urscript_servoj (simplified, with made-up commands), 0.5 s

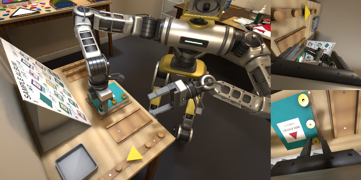R joints 115 62 -121 108 -82 79 77, 418 -305 54, 0 0 -100, 58 81 0, 30. L joints 63 30 -78 127 17 -48 151, 413 -93 139, 56 -78 -29, 25 -17 95, 110. Torso joints 287. Base. Camera 796 -59 582, -69 -19 -70, -30 95 4
right: servoj([2.0094, 1.0853, -2.1134, 1.8804, -1.4231, 1.3715, 1.3490])
right: rq_move(185)
left: servoj([1.1044, 0.5162, -1.3564, 2.2175, 0.2969, -0.8343, 2.6360])
left: rq_move(0)
set_torso([0.287])
set_base([0.000, 0.000, 0.0000])

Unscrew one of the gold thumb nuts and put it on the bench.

right: servoj([2.0350, 1.0788, -2.1454, 1.8799, -1.4117, 1.3580, 2.5502])
left: servoj([1.1057, 0.5162, -1.3559, 2.2178, 0.2987, -0.8351, 2.6359])
set_base([0.000, 0.000, -0.0001])
